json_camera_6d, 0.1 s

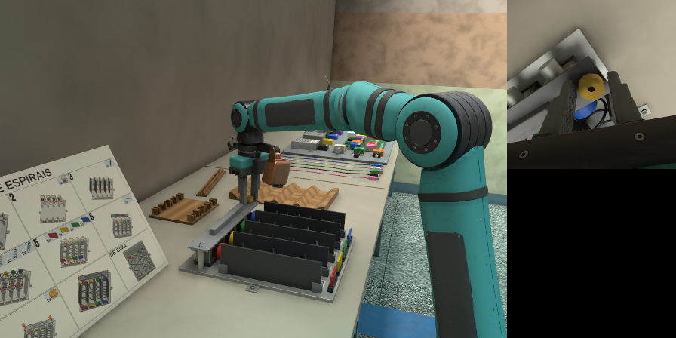R -13 77 1247, -2 96 27, 66 -19 73, 36. Base. Camera 1348, 2 -96 -27
{"arm": {"position": [-0.013, 0.077, 1.247], "rotation": [-0.752, -0.192, 0.631, 0.659, -0.193, 0.727], "gripper": 0.036}, "base": [0.000, 0.000, 0.000]}

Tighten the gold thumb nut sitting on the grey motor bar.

{"arm": {"position": [-0.013, 0.077, 1.247], "rotation": [-0.915, -0.128, 0.382, 0.402, -0.236, 0.885], "gripper": 0.034}, "base": [0.000, 0.000, 0.000]}
